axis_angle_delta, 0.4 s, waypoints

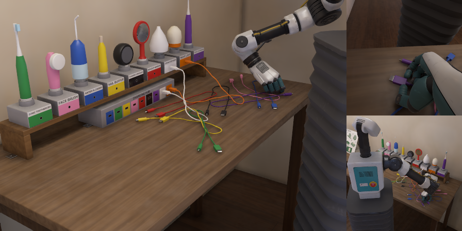R 107 -487 0, -42 -16 -89, -35 94 0, 6, tips 18 32 105, 18 62 106, 7 43 72, -10 40 64, -21 39 58. Base. Camera 614 1021 533, -7 -92 -38, -100 8 -1

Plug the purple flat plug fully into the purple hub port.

position: -0.2 -0.1 -0.3; rotation: 0.51 0.86 -0.03 0.4; gripper: 1.2; thumb: 0.0 -0.4 0.2; index: -0.1 0.5 0.1; middle: 0.0 0.0 0.2; ring: 0.0 0.0 0.2; little: 0.0 0.0 0.2
base: 0.0 0.0 0.0
